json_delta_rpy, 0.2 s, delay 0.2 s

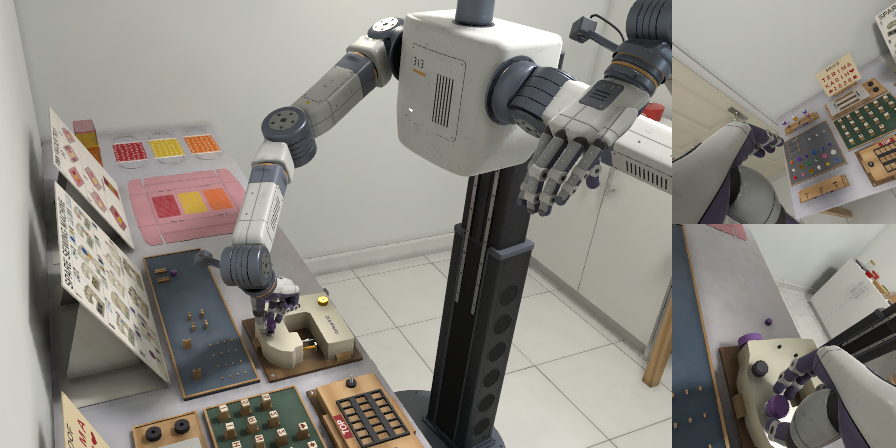R 491 7 82, 0 0 -100, -82 -57 0, 27, tips 15 26 124, 23 67 126, 6 68 125, -10 40 66, -21 39 60. L 320 473 535, 0 0 -100, -100 0 0, 96, tips 15 12 123, 21 -106 124, 4 -106 125, -13 -107 122, -28 -104 102. Base. Camera 939 921 859, -48 -74 -48, -85 53 4

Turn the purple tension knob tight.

{"right": {"position": {"x": 0.8, "y": 0.2, "z": 0.3}, "rotation": {"roll": 0.0, "pitch": 0.0, "yaw": -0.6}, "grip": 0.06, "thumb": {"thumb_x": 0.0, "thumb_y": -1.3, "thumb_z": 0.0}, "index": {"index_x": 0.2, "index_y": 1.0, "index_z": 0.3}, "middle": {"middle_x": 0.3, "middle_y": -1.7, "middle_z": 0.1}}}
